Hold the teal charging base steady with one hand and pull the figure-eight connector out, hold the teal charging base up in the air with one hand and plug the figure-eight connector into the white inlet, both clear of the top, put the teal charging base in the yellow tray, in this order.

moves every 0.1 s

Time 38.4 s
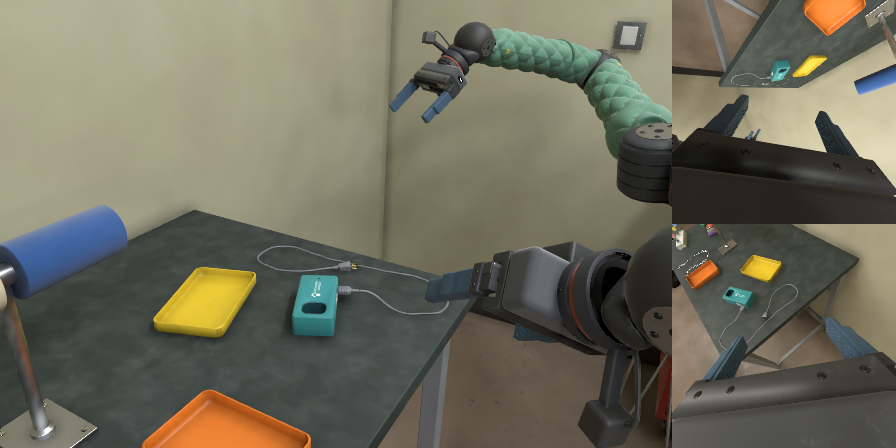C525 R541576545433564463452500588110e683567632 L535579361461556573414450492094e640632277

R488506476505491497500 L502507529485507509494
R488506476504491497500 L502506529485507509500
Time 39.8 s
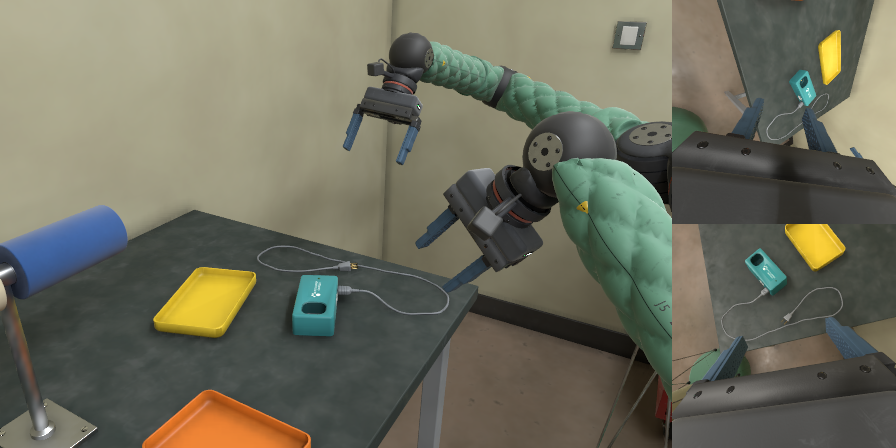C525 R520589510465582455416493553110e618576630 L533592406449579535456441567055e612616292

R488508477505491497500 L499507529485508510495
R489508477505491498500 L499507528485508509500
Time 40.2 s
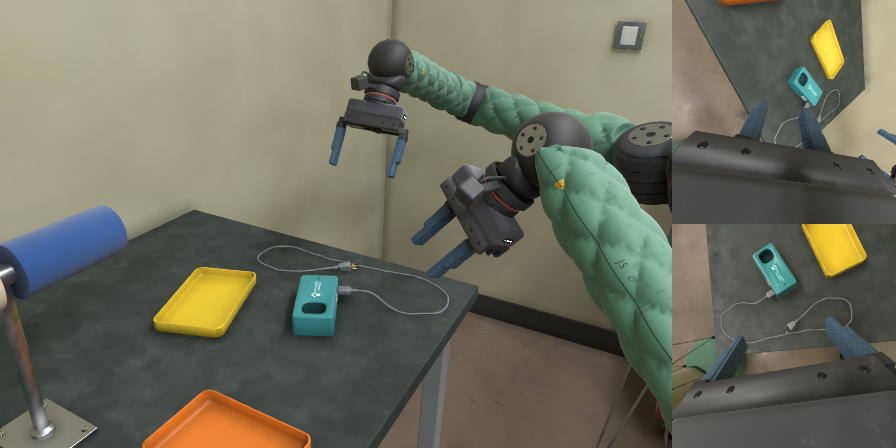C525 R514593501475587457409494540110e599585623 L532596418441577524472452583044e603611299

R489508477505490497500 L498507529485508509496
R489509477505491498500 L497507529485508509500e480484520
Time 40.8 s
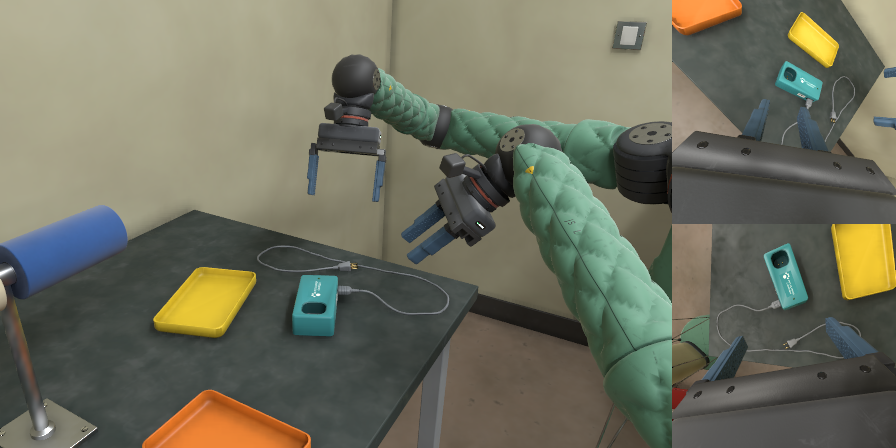C525 R505602485490592463402497520110e573597607 L529603440429570511495479598040e590601314

R483516466504492498500 L494517543486507509500e475490538
R483519463504492498500 L493520546487507508500e476493539
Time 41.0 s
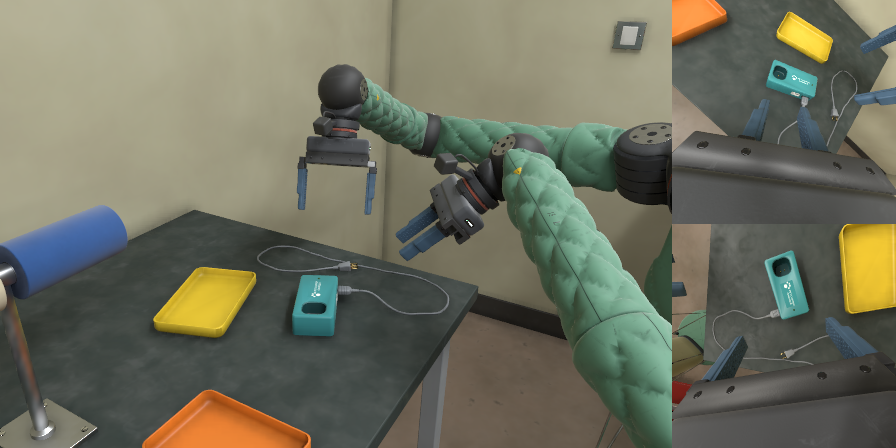C525 R501606477494593465401499513110e565601599 L528608450425566507501490599040e585598322

R484521463503493499500 L492523546490506506500e478498540
R486522465502496499500 L491525542493504505500e481504540
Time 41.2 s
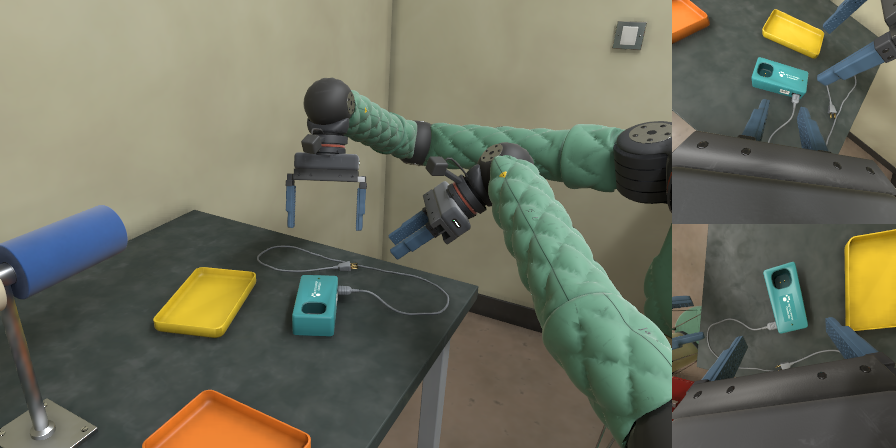C525 R497611470497594467400500508110e558603592 L526613460423563506505497600040e580596331

R489524467502498500500 L490528537496502503500e485513535
R492522471501499500500 L489527530498501502500e489515529
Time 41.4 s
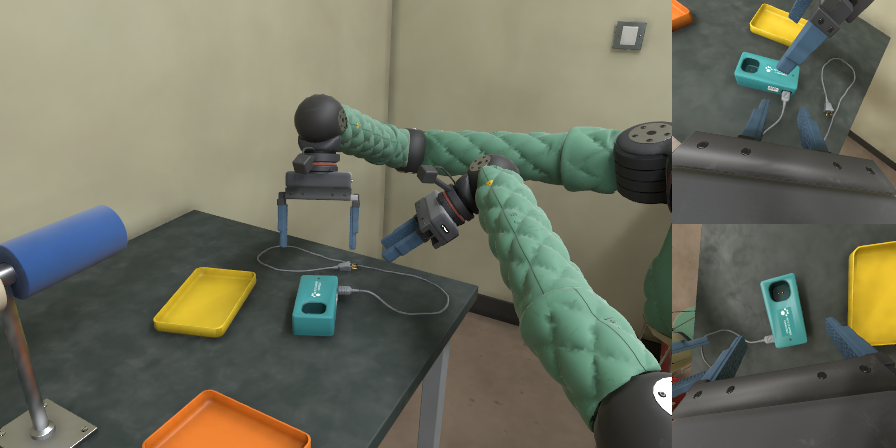C525 R494617463498595468400500507110e553607585 L523619467422562505506500600040e577598339

R496521476500499500500 L490527522499501501500e493516521
R499520482 L491525515e496517515
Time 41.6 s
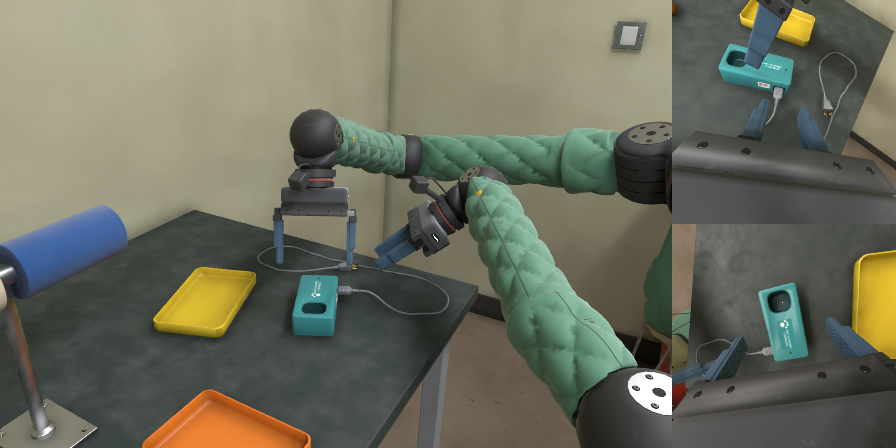C525 R493620459498595468400500507110e551609581 L521624471421562505507501600040e575601344

R501516487 L492519508e498514510
R503511491 L494514504
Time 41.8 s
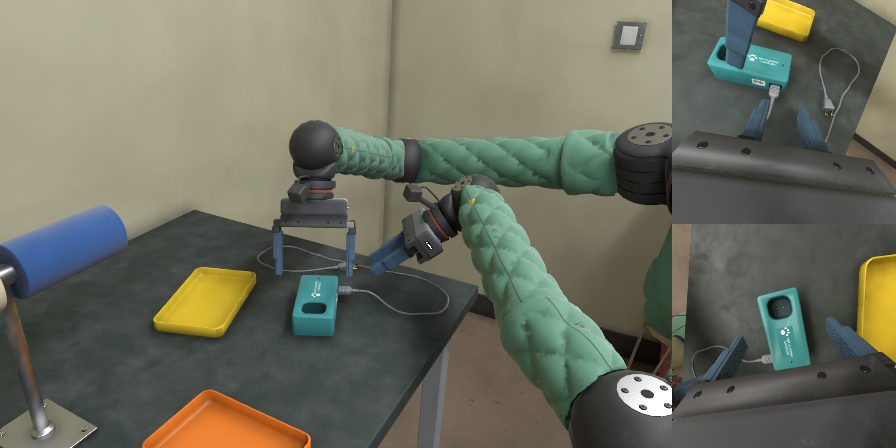C525 R493625456498595468400500507110e550611580 L519630473421561505507501600040e575603346

R503507494 L496509501
R503503497 L498504500
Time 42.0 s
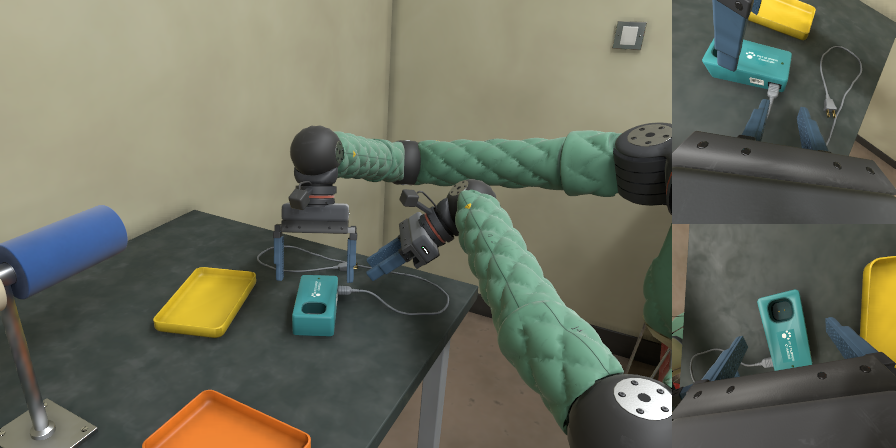C525 R493627455498595468400500507110e550612579 L518632474421562505507500600040e575605346

L500501500
hold
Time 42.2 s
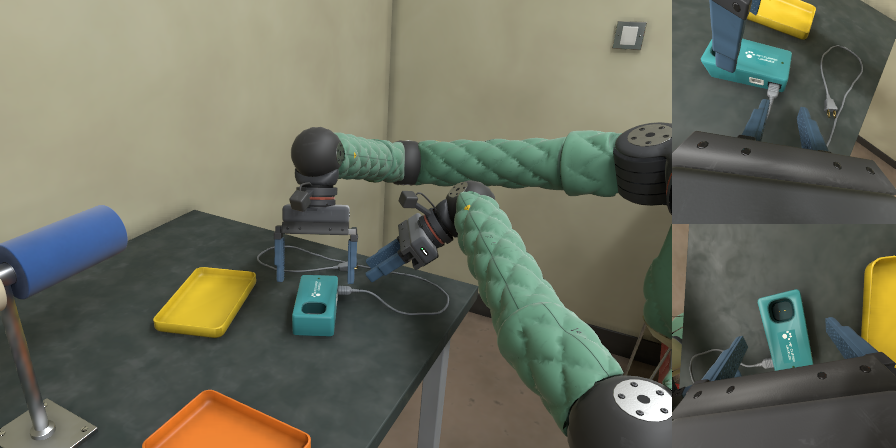C525 R494627455498595468400500507110e550613579 L518632474421562505507500600040e575605346

hold
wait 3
R502497499 L502497499
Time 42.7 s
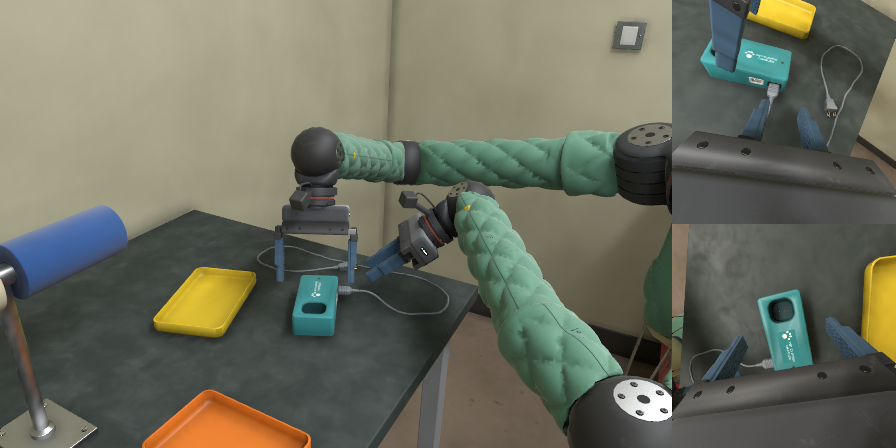C525 R494627455498595468400500507110e550613579 L518632474421562505507500600040e575605346

L503496499
R502497499 L502497499
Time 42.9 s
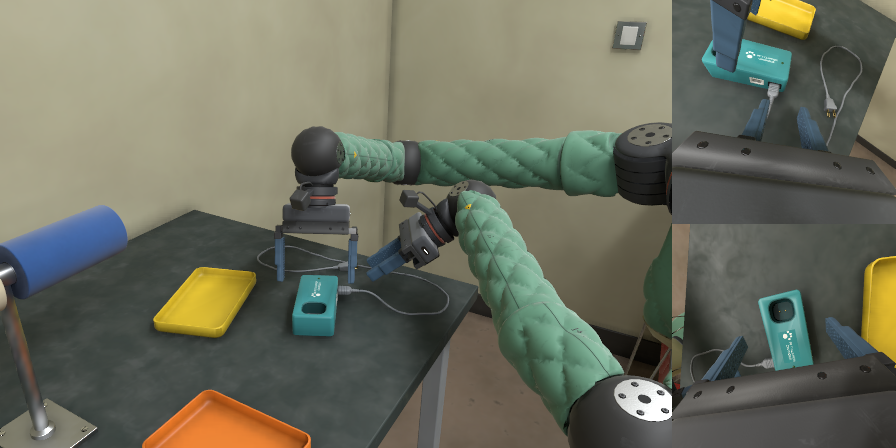C525 R494627455498595468400500507110e550612579 L518631473421562505507500600040e575605346

hold
hold
R501502498
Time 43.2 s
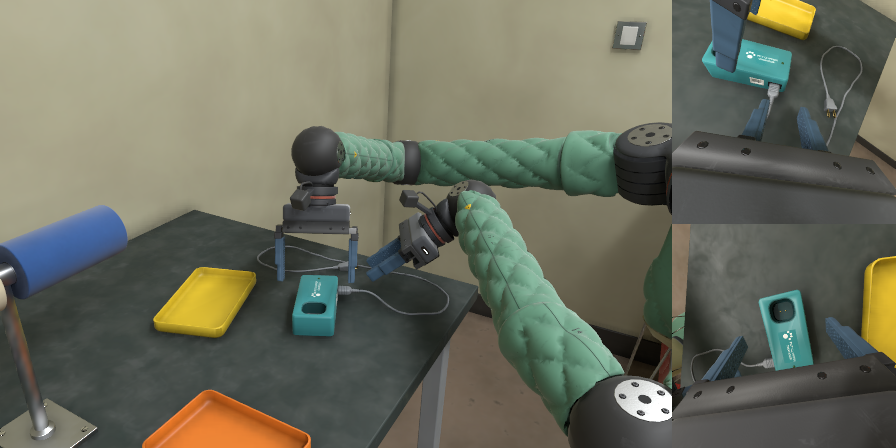C525 R494627455498595468400500507110e550612579 L518632473421562505507500600040e575605346

R501507496500500500495
R501515493
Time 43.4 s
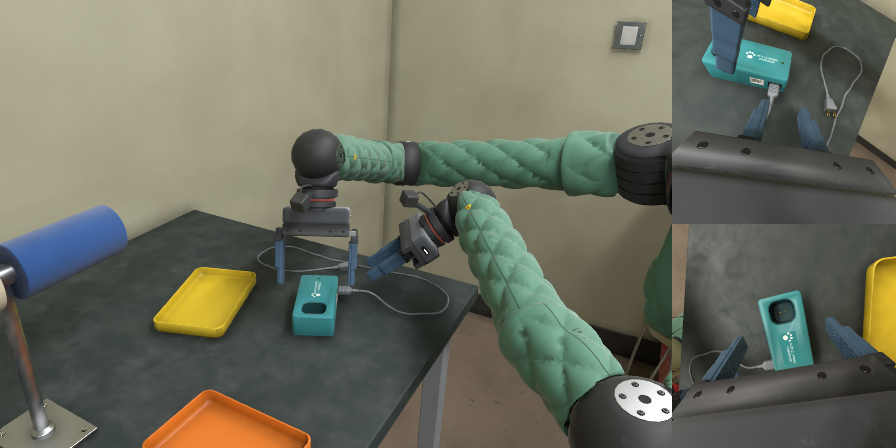C525 R494628455498595468400500507110e549613579 L518632473421562505507500600040e575605346

R501520492500500501483
R501521492
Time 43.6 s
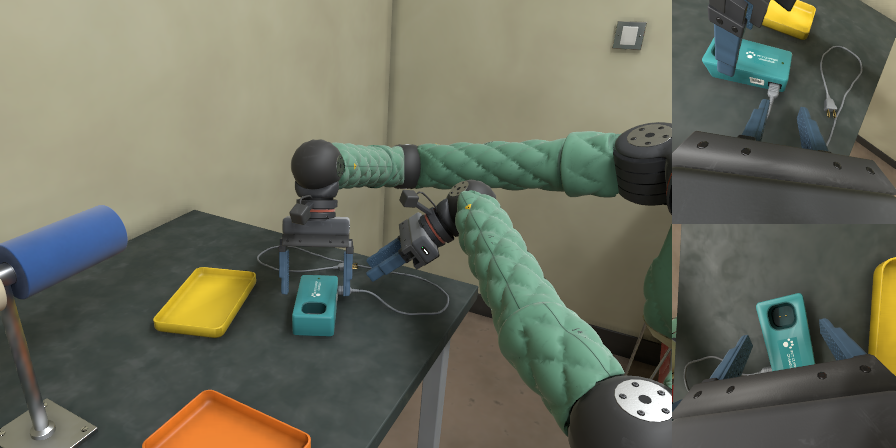C525 R494633453498595468400500507092e549615578 L518632473421562505507500600040e575605346

R501518493500500500491
R501514494
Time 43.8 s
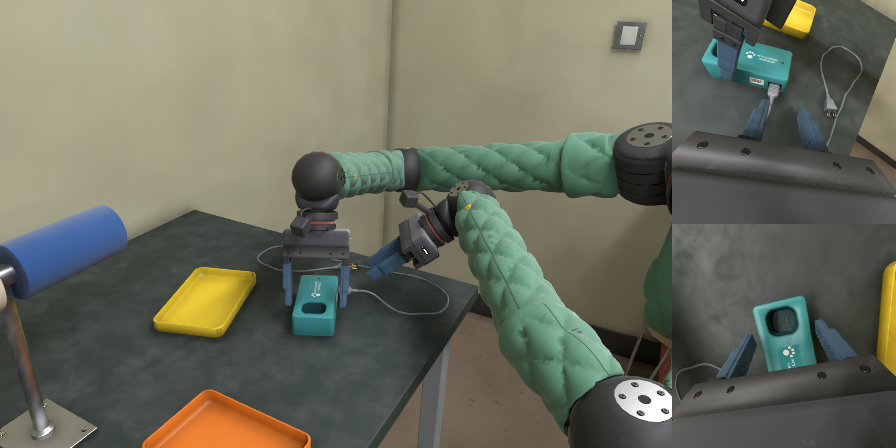C525 R494637451498595468400500507083e549617577 L518632473421562505507500600040e575605346

R501512495500500500497
R501508496
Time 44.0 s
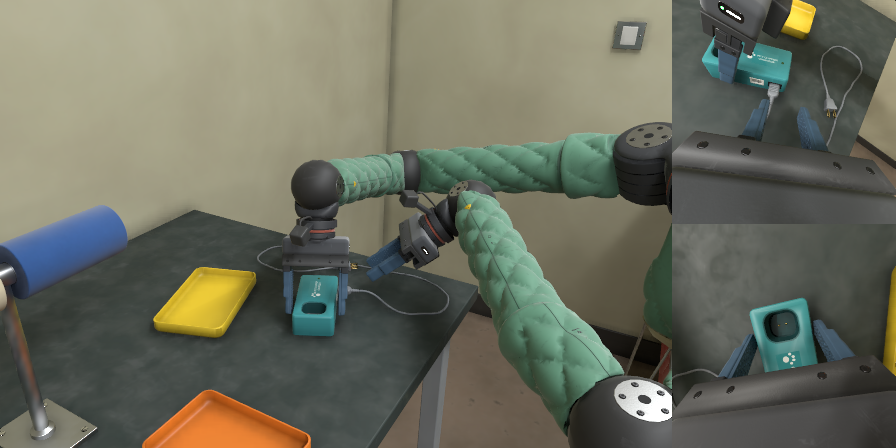C525 R493640450498595468400500507080e549618577 L518632473421562505507500600040e575605346

R501503498
R501500499
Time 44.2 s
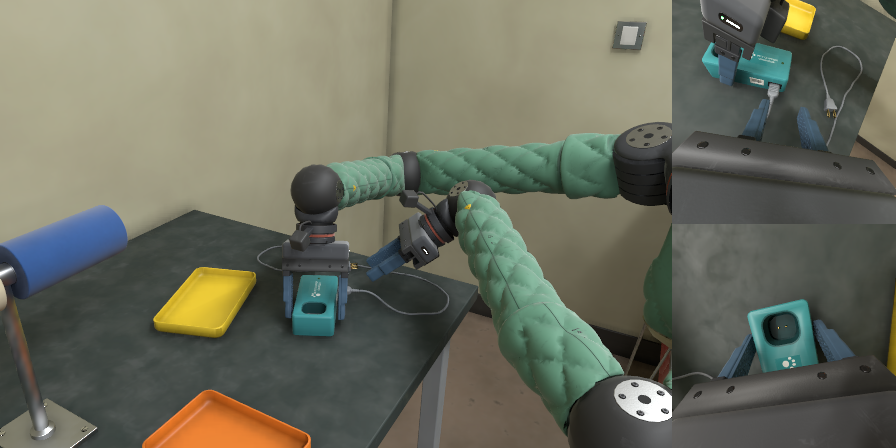C525 R493642450498595468400500507080e549619577 L518632473421562505507500600040e575605346

R501499499500500500460
R501499499500500500460
